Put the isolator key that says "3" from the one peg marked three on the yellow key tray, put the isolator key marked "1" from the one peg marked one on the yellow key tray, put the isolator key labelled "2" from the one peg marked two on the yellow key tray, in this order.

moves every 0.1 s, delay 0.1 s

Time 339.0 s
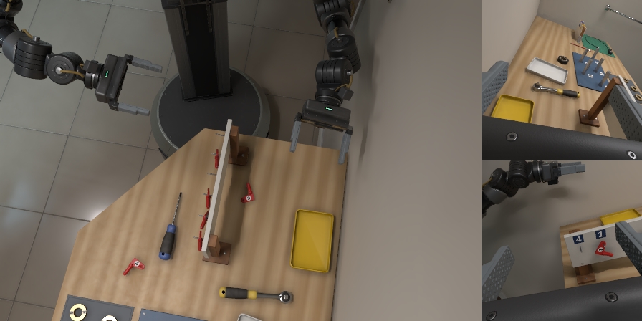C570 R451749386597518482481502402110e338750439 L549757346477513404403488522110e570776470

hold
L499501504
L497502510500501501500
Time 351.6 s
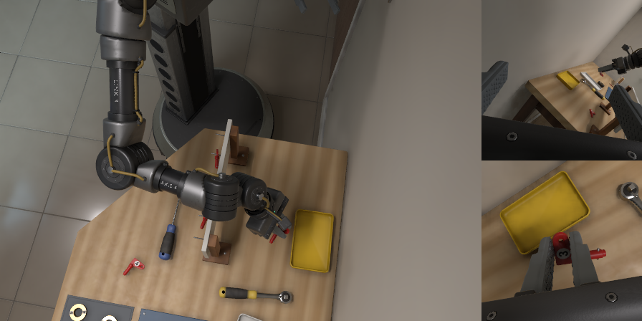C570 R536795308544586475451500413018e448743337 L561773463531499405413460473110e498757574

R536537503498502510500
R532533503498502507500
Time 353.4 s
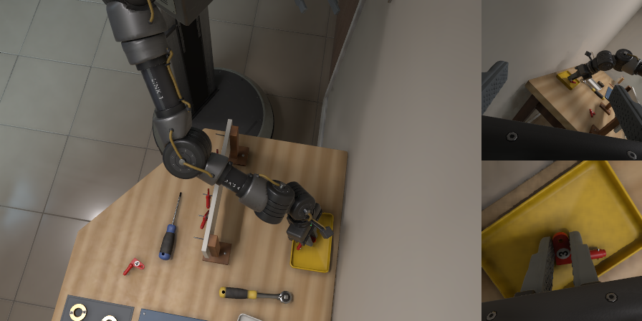C570 R554826308530591472449490414018e473748345 L561773463530498405413460473110e498757574

hold
hold
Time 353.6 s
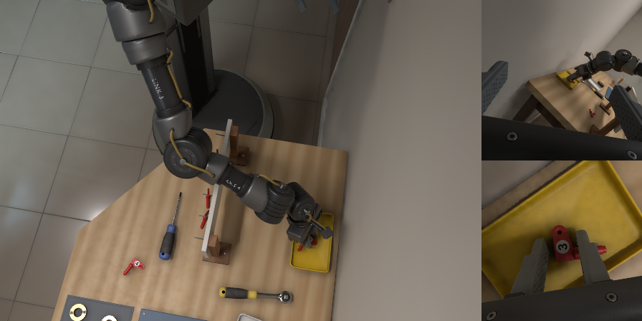C570 R554826308530591472449490414031e473748345 L561773463530498405413460473110e498757574

hold
hold
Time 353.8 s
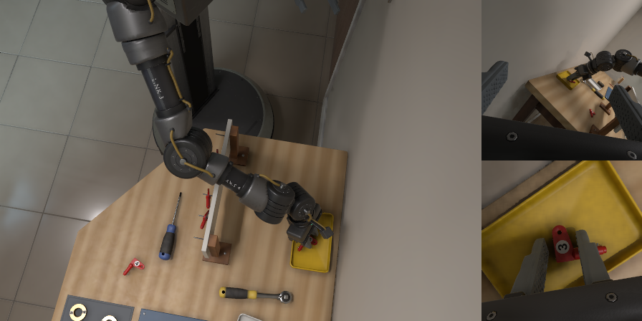C570 R554826308530591472449490414031e473748345 L561773463530498405413460473110e498757574

hold
R499494501
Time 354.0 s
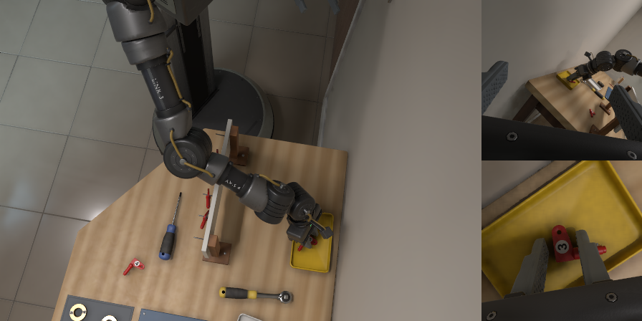C570 R554826308530591472449490414031e473748345 L561773463530498405413460473110e498757574

R498486502
R495474504e487499495
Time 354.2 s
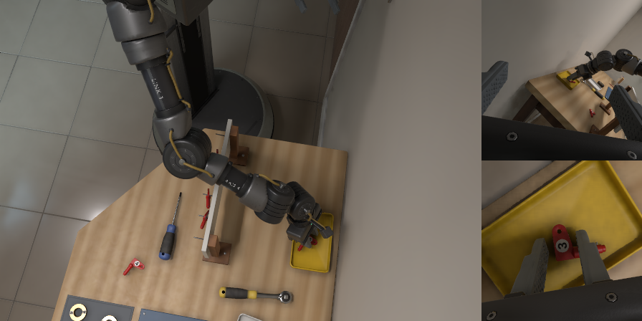C570 R554824309530591472449490414031e472747345 L561773463530498405413460473110e498757574

R491466507500499499500e481499494
R481460511500498498500
